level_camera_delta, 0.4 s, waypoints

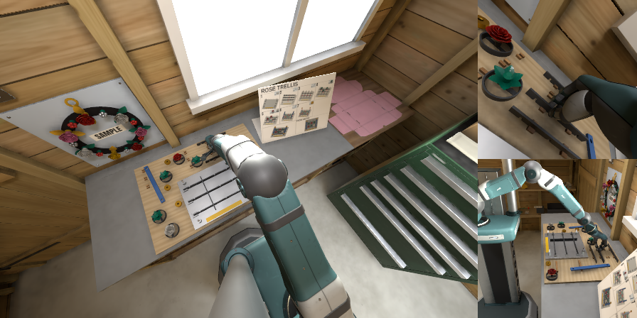R -138 748 438, 2 100 0, -47 1 88, 0, tips 15 42 124, 25 55 126, 7 55 126. Base. Head 63 63. Camera 1585, 0 89 46, 100 0 0

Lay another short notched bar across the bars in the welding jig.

R501423493496506502500t502519492i497490496m499490495 B500500500
